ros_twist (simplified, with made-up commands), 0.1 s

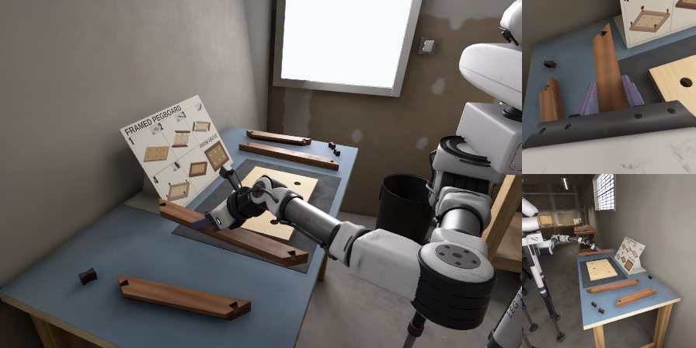R 823 15 907, 75 -29 -59, -36 -93 0, 44. Base. Camera 617 671 1407, 9 -88 -48, -99 -12 3

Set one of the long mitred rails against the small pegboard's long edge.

twist: {linear: {x: -0.140, y: -0.137, z: 0.001}, angular: {x: 0.00, y: -0.02, z: -0.70}}
gripper: {position: 0.035}
cmd_vel: {linear: {x: 0.000, y: 0.000}, angular: {z: 0.00}}
